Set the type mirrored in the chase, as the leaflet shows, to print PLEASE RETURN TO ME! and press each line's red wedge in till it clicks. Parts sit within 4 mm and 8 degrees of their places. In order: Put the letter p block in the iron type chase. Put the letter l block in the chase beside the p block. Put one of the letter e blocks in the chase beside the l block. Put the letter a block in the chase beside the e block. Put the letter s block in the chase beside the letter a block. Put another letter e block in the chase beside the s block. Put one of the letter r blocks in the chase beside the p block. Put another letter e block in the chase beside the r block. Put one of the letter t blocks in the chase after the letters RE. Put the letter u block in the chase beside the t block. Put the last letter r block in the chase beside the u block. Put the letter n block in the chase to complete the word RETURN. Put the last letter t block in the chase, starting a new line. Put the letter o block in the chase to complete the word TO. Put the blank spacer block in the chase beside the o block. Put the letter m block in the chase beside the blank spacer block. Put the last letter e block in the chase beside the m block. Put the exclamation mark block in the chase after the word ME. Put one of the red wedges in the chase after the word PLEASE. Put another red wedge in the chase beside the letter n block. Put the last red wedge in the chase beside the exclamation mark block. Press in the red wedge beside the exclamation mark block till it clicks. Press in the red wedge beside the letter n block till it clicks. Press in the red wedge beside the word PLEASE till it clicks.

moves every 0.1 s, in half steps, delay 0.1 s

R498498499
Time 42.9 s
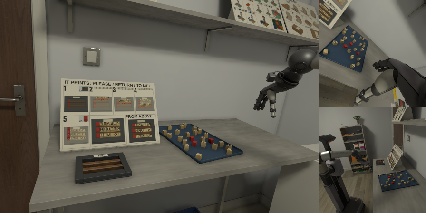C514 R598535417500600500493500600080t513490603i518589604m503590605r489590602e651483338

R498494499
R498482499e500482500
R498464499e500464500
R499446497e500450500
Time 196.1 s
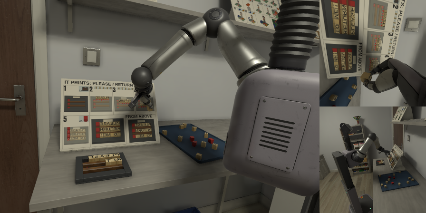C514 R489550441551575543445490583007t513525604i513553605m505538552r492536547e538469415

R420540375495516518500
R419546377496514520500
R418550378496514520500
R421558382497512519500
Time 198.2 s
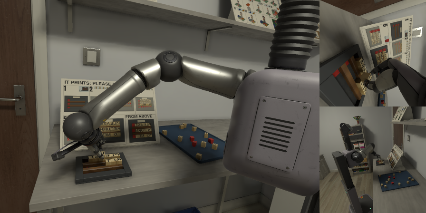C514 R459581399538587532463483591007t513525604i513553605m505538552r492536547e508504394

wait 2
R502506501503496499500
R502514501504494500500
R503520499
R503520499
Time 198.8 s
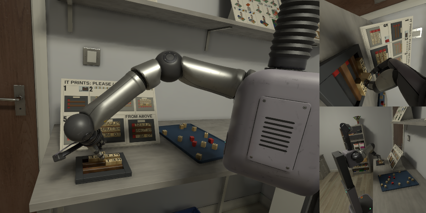C514 R460582400537586534461482590007t513525604i513553605m505538552r492536547e507505394

R503516499
R503512499
R501510498496500498500
R503508499490500497500
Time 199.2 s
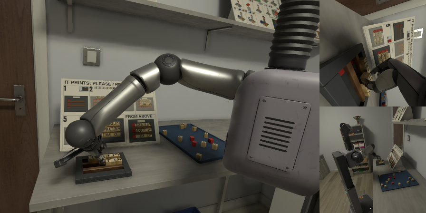C514 R460585400537586534460481590007t513525604i513553605m505538552r492536547e507507393

R504510502483500493500
R503512506478500490500
R501512507480500491500
R502510505483500493500
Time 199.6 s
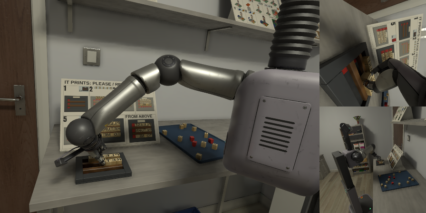C514 R460588400541588525460492591007t513525604i513553605m505538552r492536547e508508397

R501506503490500497500
hold
hold
Rt500508498i501492498
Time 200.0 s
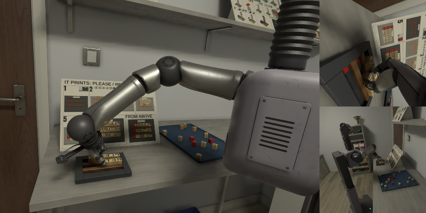C514 R460589400543588520459499591007t513525604i513553605m505538552r492536547e508508399

Rt500503499i500497499
Rt500499500i500501500
Rt500498500i500502500
Rt500497500i500503500
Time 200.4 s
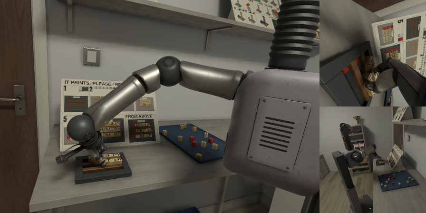C514 R460589400543588520459499591010t513524604i513554605m505538552r492536547e508508399

Rt500496500i500504500
hold
Ri500504500
Rt501500500i500504500
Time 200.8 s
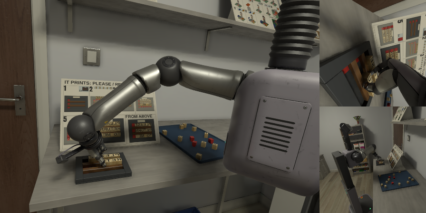C514 R460589400543588520459499591014t512520604i513556605m505538552r492536547e508508399

Ri500505500
hold
R501500498
R501498498i500505501
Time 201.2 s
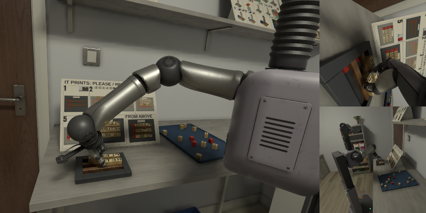C514 R460589400543588520459499591014t513521604i513557604m505538552r492536547e508508399

R501494498i500505501
R500488500
R500480500i499504501
R505470503
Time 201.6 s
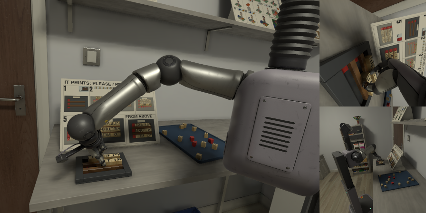C514 R460586400542588520459499591016t513520604i513561606m505538552r492536547e508507399

R529460527499510502500
R555454557499520506500i500499500m500499503r500499503
R587458588497530510500t499499500i500498499m500500505r500499504
R604464606496536512500i500497499m500500505r500500505
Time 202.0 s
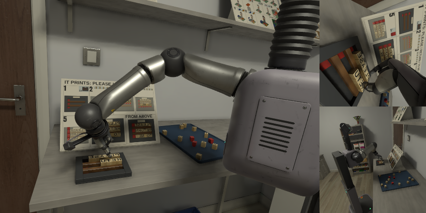C514 R468580409541590516468498595016t513520604i512561606m505537555r492535549e514498408

R615470615495538513500m500500505r500499505
R619474617497540514500r500499504
R622478616497540514500r500499504
R622482616500542513500m500500502
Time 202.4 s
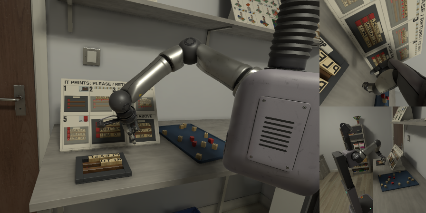C514 R488575429535594504492499600016t513520604i512559605m505537559r492534554e531489427

R622486616500542513500
R621488617501542512500m500500502
R622490616502542513500
R620494615502540513500
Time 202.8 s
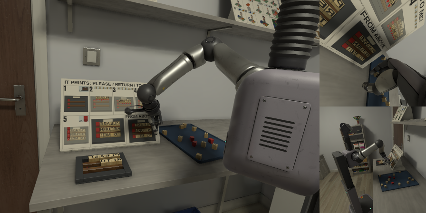C514 R512573453526597495521499598016t513520604i512559605m506537561r492534556e554486439

R613498607504538514500m500500501
R603502599503534511500
R586508581504530509500
R568514564503522506500
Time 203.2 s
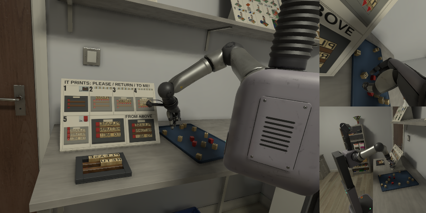C514 R528574468518598492539501592016t512520604i512559605m506537562r492534556e574489445

R541514538504514505500
R519508519
hold
R500500500
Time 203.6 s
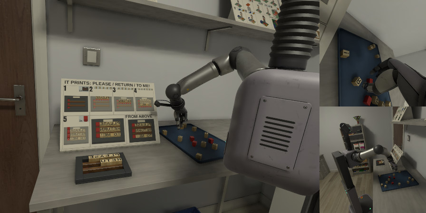C514 R533576473515599492544500590016t513520604i512559605m506537562r492534556e579491445

hold
hold
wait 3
R497498496
hold
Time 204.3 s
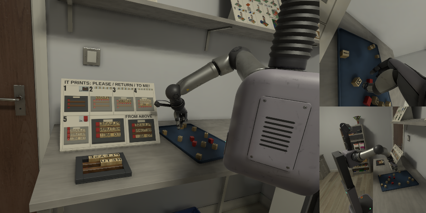C514 R533576473515599493544500590016t512520604i512559605m506537562r492534556e579491445

hold
hold
R501520494t500499500i500501500
R503540490500502500500
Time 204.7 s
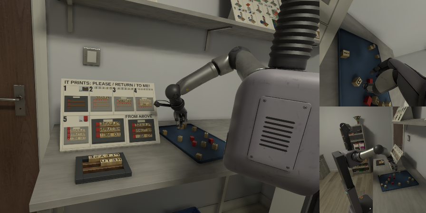C514 R533577473515599493544500590016t512520604i512559605m506537562r492534556e578491445

R506554489
R507552492
R506540494
R503526495
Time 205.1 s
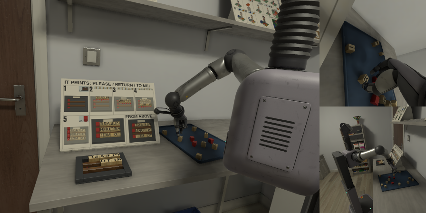C514 R534586472515599492545500589017t512519604i512560605m506537562r492534556e575494447

R502514496
R501508498
hold
hold
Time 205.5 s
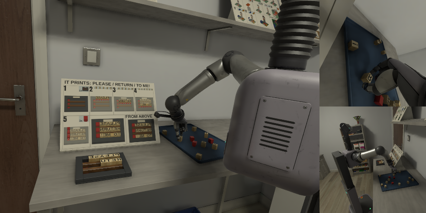C514 R534588472515599492545500589017t512519604i512560605m506537562r492534556e574495447

hold
Rt500504500i500497500
Ri500496500
Rt500504500
Rt500504500i500496500
Ri500496500
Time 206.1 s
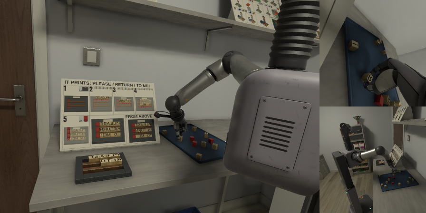C514 R534588472515599492545500589011t513523604i512556605m506537562r492534556e574495447

Rt500503500i500496500
Rt500503500i500499500
Ri500497499
Rt500506498i501493498m500500498r500500498
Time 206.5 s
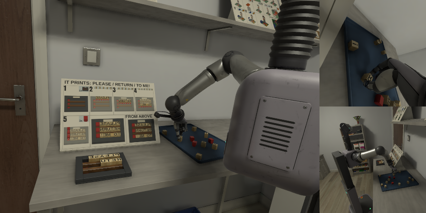C514 R534588472515599492545500589008t513525605i512555605m506537562r492534556e574495447

Rt501510497i502489497m500500497
Rr500500497
R499490497t501510497i502489497m500500497
R499478497m500500497r500500498
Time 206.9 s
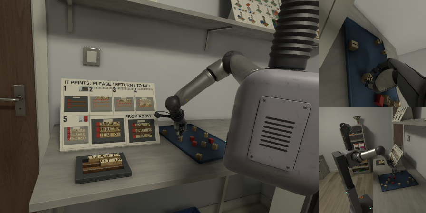C514 R534588472515599492545500589007t513526604i513553605m506537559r492534553e574495447

R499464497r500500498
R499456493500502500500m500500497r500500498
R491458475504516509500
R480466453508532518500i501490497m500500498r500500498
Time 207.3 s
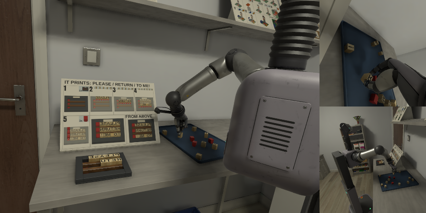C514 R534581471513599493547500588007t513526604i513553605m506537556r492534551e577492446

R470476434514546525500m500500498r500500498
R464482424514556528500
R458488418515560526500m500501498r500501498
R453492418515564522500
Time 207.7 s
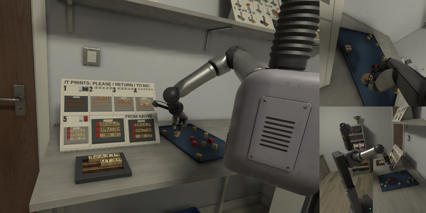C514 R526578457494600501575504566007t513526604i513553605m506538553r492535548e573490445

R448494415515568519500
R444496411514574517500
R437496407511578513500t502510497r500501499
R429498405509578509500
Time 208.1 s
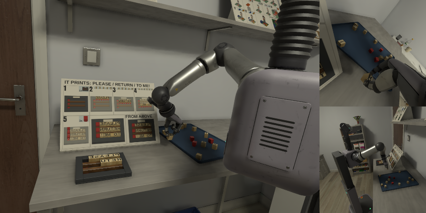C514 R516577442488598514596508527007t513526604i513553605m506538553r492536547e558489442

R421498403502580508500
R416500402498580508500
R409500403493580508500
R401500406488578509500
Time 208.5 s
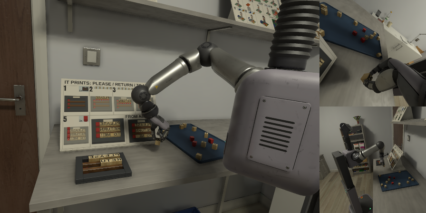C514 R501577425492598519597512479007t514526604i513553605m506538553r492536547e542492436

R393500408484578512500
R385502410483578516500
R377504416482576520500
R374504423481574522500
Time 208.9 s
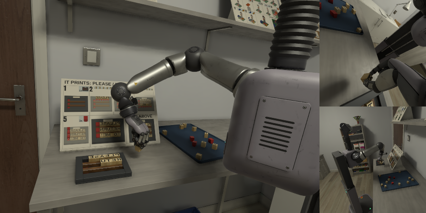C514 R483578411492599513579515440007t514526604i513553605m506538553r492536547e530498431

R377506433482568524500
R385508444486562526500e468542480
R400510457489550524500e478542486
R420510468491540520500t500510497e482540490
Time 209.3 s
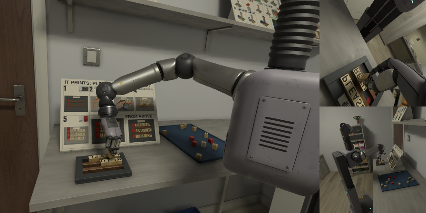C514 R463580400483598509549516414007t514526604i513553605m506538553r492536547e524506426

R449508481494524515500e489526494
R474506493e495512497
R492502498500504504500
R498498499501502503500
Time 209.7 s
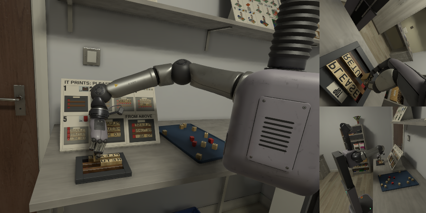C514 R456581398478597509538517409007t513526604i513553605m506538553r492536547e522509425

hold
R500498500
hold
hold
hold
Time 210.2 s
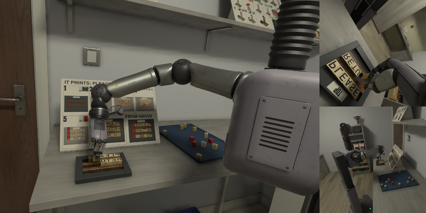C514 R456581398477597509538517409007t513526604i513553605m506538553r492536547e522509426

hold
hold
hold
R503498499
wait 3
R503506499503496499500
R504512497503494499500
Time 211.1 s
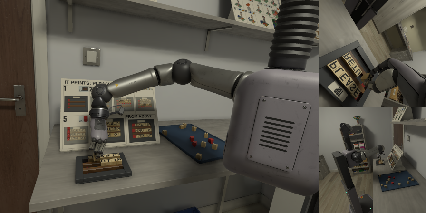C514 R456581398478597509539518410007t513526604i513553605m506538553r492536547e522509426

R504518497503494499500
R502518496
R501516498
R502514496
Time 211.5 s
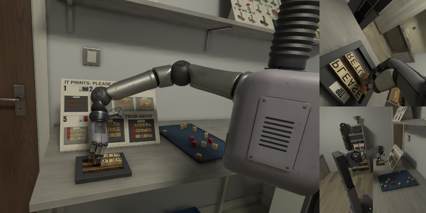C514 R456585398478597510541518410007t513526604i513553605m506538553r492536547e522510425

R504510497496500498500
R504508497492500498500
R502510501485500494500
R502512505479500493500
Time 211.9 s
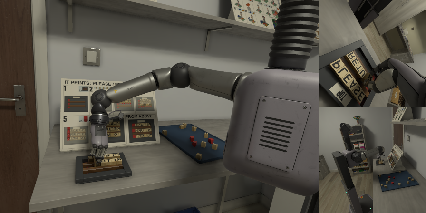C514 R457586398479598505541514410007t513526604i513553605m506538553r492536547e521513425

R501512507480500491500
R502510505483500493500
R502506501489500494500e499532497
hold
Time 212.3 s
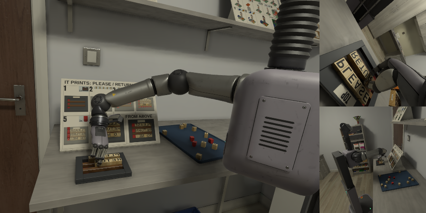C514 R457588399484599494541502409007t513526604i513553605m506538553r492536547e521519424

hold
hold
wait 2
Rt500505499i501495499
Rt500501500i500499500
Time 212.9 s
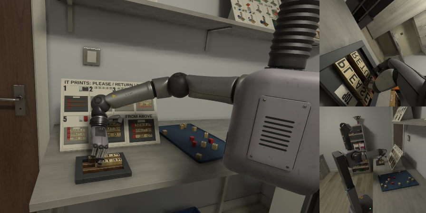C514 R457589399484599494541501409007t513526604i513554605m506538553r492536547e521521425

Rt500498500i500501500
Rt500497500i500503500
Rt500497500i500503500
hold
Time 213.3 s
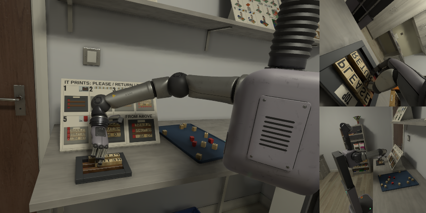C514 R457589399484599494541501409012t513523604i513557605m506538553r492536547e521521425

hold
Rt500498500
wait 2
Rt501498500
R502498496t501497500
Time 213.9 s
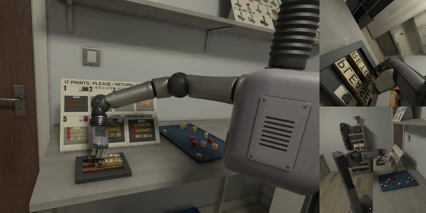C514 R457589399484599494541501409013t513522604i513557605m506538553r492536547e521521425

R502496496
R502492496
R501484498
R499474497
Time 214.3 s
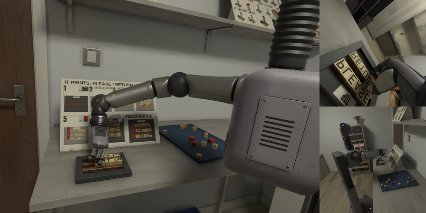C514 R457588399484599494541501409015t514520604i513557605m506538553r492536547e521520425

R497458496508500507500t499500500i500501500m500499503r500499503
R495440493521500520500m500498506r500498505
R500432496534498530500i500501500m500498506r500498506
R517440502542496536500i500501500m499500506r500499505
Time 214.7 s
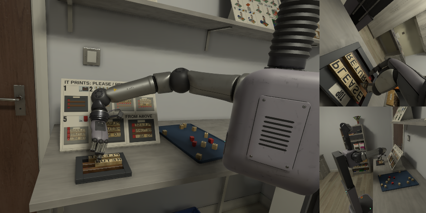C514 R456580399477597501541511409015t513520604i513558605m506536557r492534550e524511428

R539454512542494532500t500500501r500500504
R558468522533494523500m500500502
R557480521522494514500m500500502
R536490513511496506500
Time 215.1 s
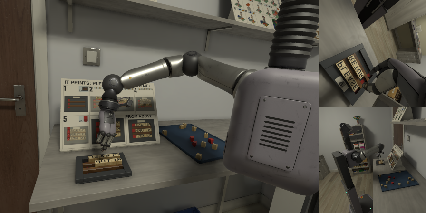C514 R464572403459588523539540417015t513520605i513559605m505536561r492534555e534497434

hold
hold
hold
hold
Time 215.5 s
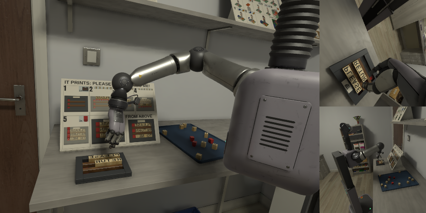C514 R465572403459588524540541418015t513520605i513559605m505536562r492534555e536496435

R503498499
R509502509504498497500
R522508530510496494500e509486500
R539516553516492491500e517478502
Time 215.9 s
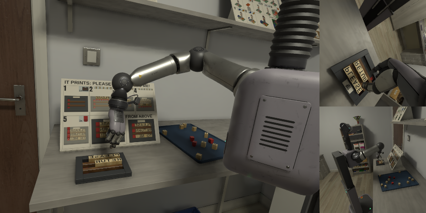C514 R467572406460588526541543419015t513520605i513559605m505536562r492534555e537496435

R559520580524490486500e527472505
R584520602527488480500e536466508
R605520621528488474500e545462509
R628516633529488468500e554458509
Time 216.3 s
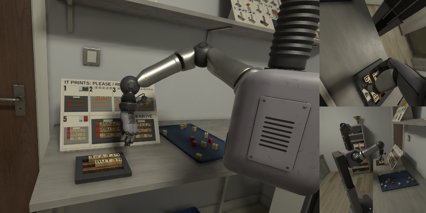C514 R480576423467587536551549429015t513520605i513559605m505536562r492534555e543490436

R651510636525488461500e560458507
R672504632521490457500e567456507
R687498617513494455500e572460505
R696494599506496455500e575464504
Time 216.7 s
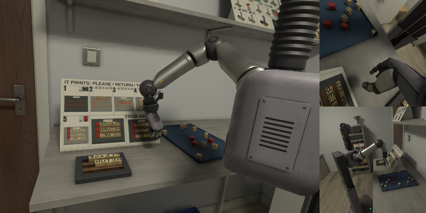C514 R510578447485588546567543439015t513520605i513559605m505536562r492534555e555483438

R700492576497498455500e576468502
R695492551491500459500e573474499
R684494526484500462500e569482499
R664496504481502467500e564488498
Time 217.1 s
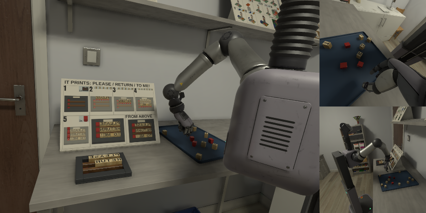C514 R545577458506591541576523439015t513520605i513559605m505536562r492534555e569478438

R642498490479504472500e556492498
R616498483480504478500e547496498
R587498481482502483500
R559498484486502488500
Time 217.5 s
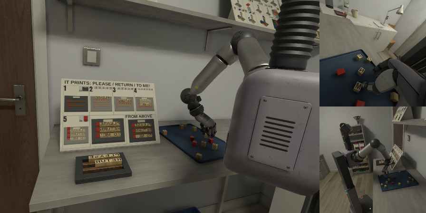C514 R567577456519593530576505436015t513520605i513559605m505536562r492534555e578477438

R532500488
hold
hold
hold
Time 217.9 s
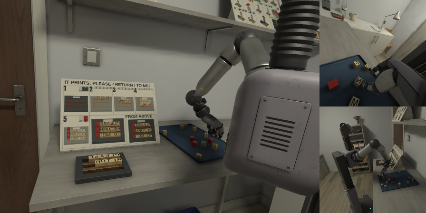C514 R571577454522594526576500435015t513520605i513559605m505536562r492534555e579477438

hold
hold
hold
R498498499
hold
R498498499
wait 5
R504518502t500499500i500501500
R510536507
R511550513
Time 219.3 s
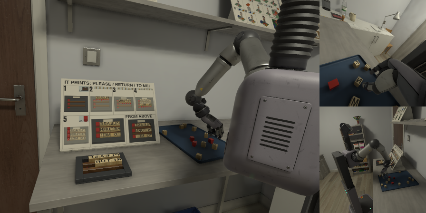C514 R572580455522594526576500435016t513519605i513560605m505536562r492534555e579479439

R511550513
R509538509
R507526504
R504514502
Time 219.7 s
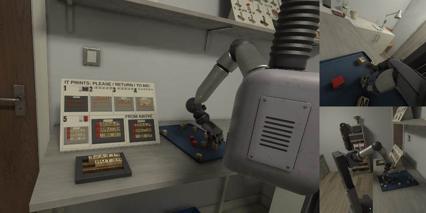C514 R574587457522594526576500435017t513519605i513560605m505536562r492534555e577484442

R502508501
hold
hold
hold
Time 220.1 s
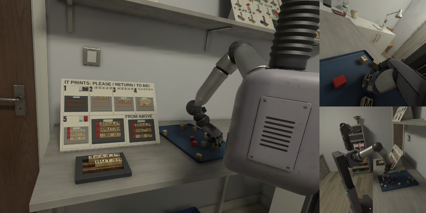C514 R574588458522594526576500435017t513519605i513560605m505536562r492534555e577485443

Rt500506500i500495500
hold
Rt500506500i500495500
Rt500506500i500494500
Rt500505500i500494500
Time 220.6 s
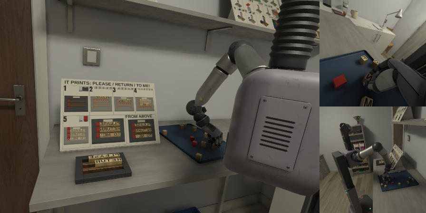C514 R574588458522594526576500435008t513525605i513555606m505536562r492534555e577485443

Rt500502499i500497499
Rt500507498i501494498m500500499
Rt501511496i502490496m500500497r500500497
Rt501513496i502489497
